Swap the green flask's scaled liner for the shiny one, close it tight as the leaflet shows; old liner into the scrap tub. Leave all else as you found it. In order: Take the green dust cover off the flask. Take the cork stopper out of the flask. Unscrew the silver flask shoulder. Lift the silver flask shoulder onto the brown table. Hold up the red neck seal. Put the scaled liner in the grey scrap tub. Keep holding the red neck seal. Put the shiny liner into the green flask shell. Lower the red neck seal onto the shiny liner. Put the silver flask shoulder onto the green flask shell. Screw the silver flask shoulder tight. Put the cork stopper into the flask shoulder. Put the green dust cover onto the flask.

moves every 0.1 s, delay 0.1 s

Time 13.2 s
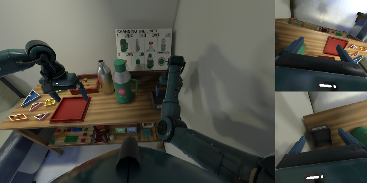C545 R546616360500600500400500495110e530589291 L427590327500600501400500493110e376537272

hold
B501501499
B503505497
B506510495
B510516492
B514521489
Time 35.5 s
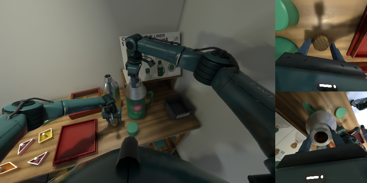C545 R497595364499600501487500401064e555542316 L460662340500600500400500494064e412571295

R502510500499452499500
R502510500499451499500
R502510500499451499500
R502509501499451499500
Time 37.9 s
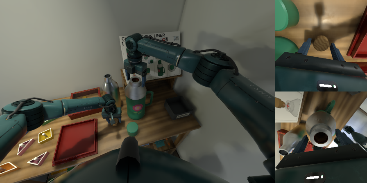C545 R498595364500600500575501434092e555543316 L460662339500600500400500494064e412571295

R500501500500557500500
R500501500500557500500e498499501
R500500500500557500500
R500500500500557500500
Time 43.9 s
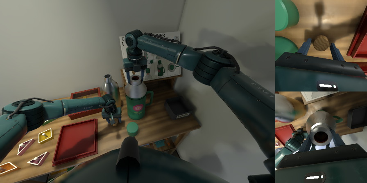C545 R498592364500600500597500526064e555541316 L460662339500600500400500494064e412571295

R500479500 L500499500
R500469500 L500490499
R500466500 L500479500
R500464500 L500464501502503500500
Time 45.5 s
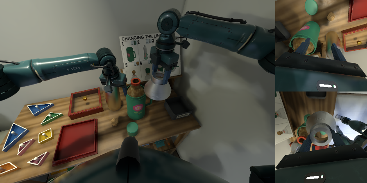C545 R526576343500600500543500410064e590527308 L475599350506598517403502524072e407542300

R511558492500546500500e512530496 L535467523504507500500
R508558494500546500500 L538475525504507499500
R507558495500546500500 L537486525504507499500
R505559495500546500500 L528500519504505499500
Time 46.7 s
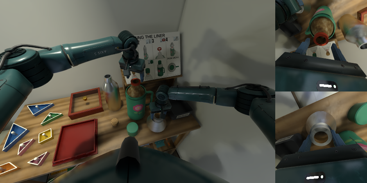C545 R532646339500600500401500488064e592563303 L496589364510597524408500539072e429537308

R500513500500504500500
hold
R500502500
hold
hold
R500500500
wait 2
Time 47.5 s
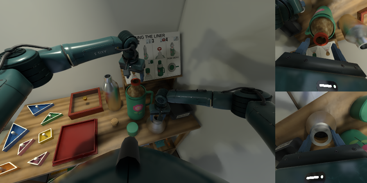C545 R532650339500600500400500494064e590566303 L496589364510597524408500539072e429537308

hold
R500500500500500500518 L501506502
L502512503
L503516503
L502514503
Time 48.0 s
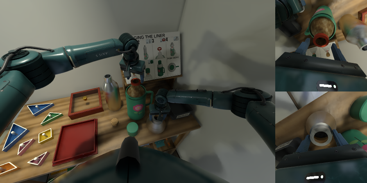C545 R532650339500600500400500494079e590566303 L496592365510597524408500539072e430538308

L501509502
hold
hold
hold
L500500500500500500468
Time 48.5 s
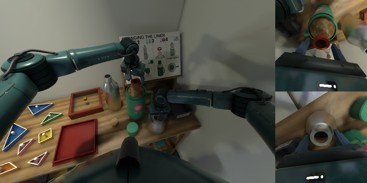C545 R532650339500600500400500494082e590566303 L497595366510597524408500539072e431540308

hold
hold
hold
hold
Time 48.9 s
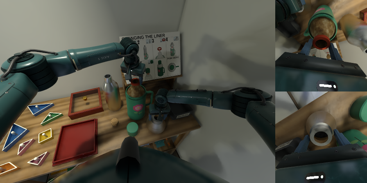C545 R532650339500600500400500494082e590566303 L497595366510597524408500539054e431540308

hold
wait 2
R500489500 L500492500
R500476500501499500500 L499483499
R498461502505496501500 L493469494
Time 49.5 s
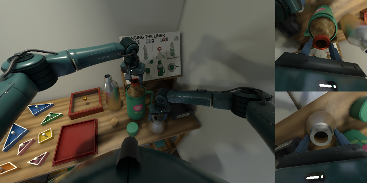C545 R532649339500600500400500494082e591566303 L497594366510597524408500539054e431539308

R495451505508494502500 L485461488
R489446509510492503500e512474501 L474460480
R485446511511492503500e507474503 L467467474
R481448514511492503500 L462473470
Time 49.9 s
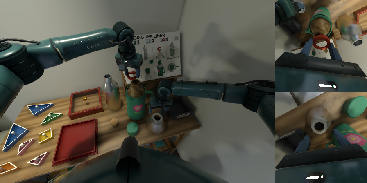C545 R530630341497599510401498486082e596557303 L491580361510596524408500539054e423532306

R478450515511492503500 L460476469500500501500
R474452517511491503500 L459479467
R471453519512491503500 L458482467
R468455521512491503500e483482511 L458485467
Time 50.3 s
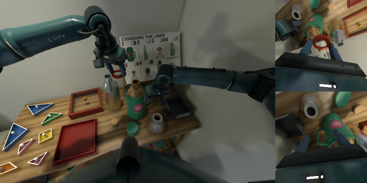C545 R521609347490596526403497474082e595549305 L475569348510596525408500539054e405528298

R466458522511492503500e479481512 L458485467
R465465522510492503500 L458487466
R466473521510493503500 L459488467
R475488516508495502500 L467492474
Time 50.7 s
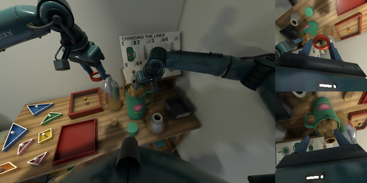C545 R507591356483591539407499462082e587541310 L458562334510596525408500539054e389527286

R485501510505496501500 L477495482
R494507505502498501500 L489498491
L496499497
hold
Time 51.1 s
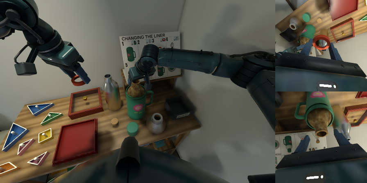C545 R500589361479587545410500457082e582542312 L448560326510596524408500539054e381527276

hold
R497508505501500500487
R495516510
R494520511
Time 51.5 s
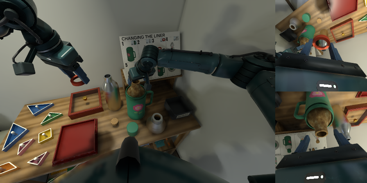C545 R499592362478586546410500457072e581544312 L448560326510597524408500539054e380527276

R495518509
R497511506
hold
hold
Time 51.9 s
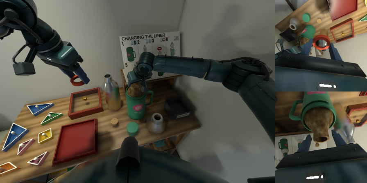C545 R497598365478586545410500457069e579546312 L448560326510597524408500539054e380527276

hold
R500500500500500500462
hold
hold
hold
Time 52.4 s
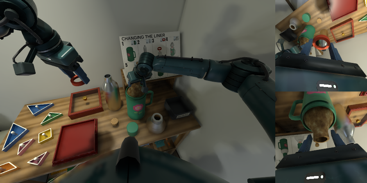C545 R497598365478586546410500457054e578546312 L448560326510597524408500539054e380527276

hold
hold
hold
hold
R500490500
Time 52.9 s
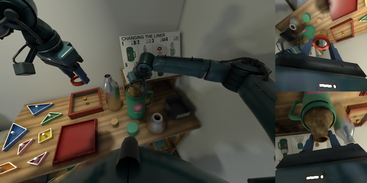C545 R497598365478586545410500457047e578546312 L448560326510597524408500539054e380527276

R500478500e500487501
R500461500e501479501
R500451499e500476502
R500446500e500473500
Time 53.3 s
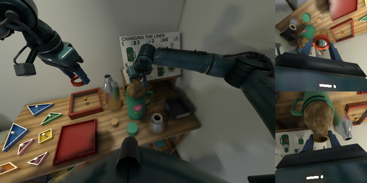C545 R497588365479587545410500457047e579543313 L448560326510597524408500539054e380528276

R500446501
R500447501
R500447500
R500447500
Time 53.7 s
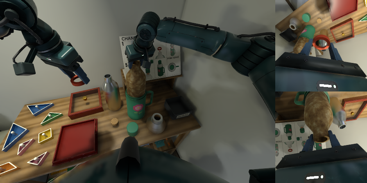C545 R497566365479587545410500457047e578531313 L448560326510597524408500539054e380527276

R500447501e492474498
R499448501e491473497
R501449501501502500500e490473496
R512456501501509500500e496476494
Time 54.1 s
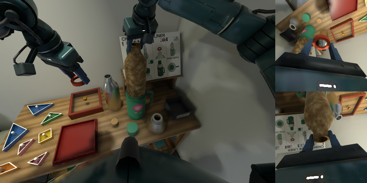C545 R498542365479587545410500457047e573519311 L448560326510597524408500539054e380528276

R525464503501517500500e504479492
R543478505501524501500e516487492
R555491506501527500500e525494491
R561503506500528500500e529500491
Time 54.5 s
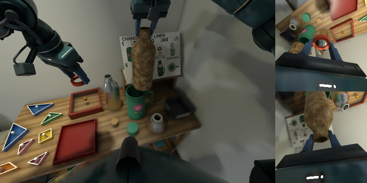C545 R510532367491586549402500482047e576513309 L448560326510597524408500539054e381528276

R560509505500528500500e528503491
R559514505500528500500e527506491
R558517504500528500500e525508491
R557521503500528500500e523510492
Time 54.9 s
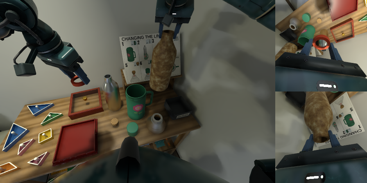C545 R535537369511586549402500522047e588514305 L448560326510597524408500539054e380528276

R556524503500528500500e521512493
R553528502499528500500e518513494
R550531502499528500500e515515495
R547535501500528499500e512515496
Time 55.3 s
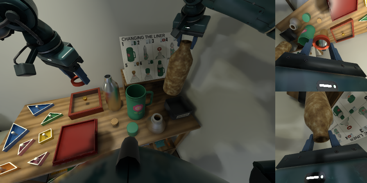C545 R560550370531587539422500563047e598521302 L448560326510597524408500539054e380528276

R543540500500528499500e509516498
R535544499500527500500
R526546499500526500500
R515540499500520500500
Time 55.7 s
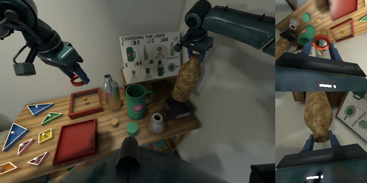C545 R576568371544587524452499588047e601529302 L448560326510597524408500539054e380528276

R506529499499513500500
R501515498500506500500
hold
hold
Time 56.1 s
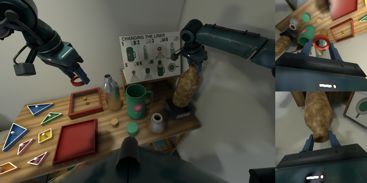C545 R577576370546587519463500593047e600532303 L448560326510597524408500539054e380528276

hold
R500511500
R500525499
R500539498e501514500
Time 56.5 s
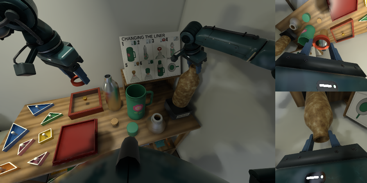C545 R577579370546587519463499593047e600533303 L448560326510597524408500539054e380528276

R500542499499500500500e499513501
R500536499
R499527499
R499517499
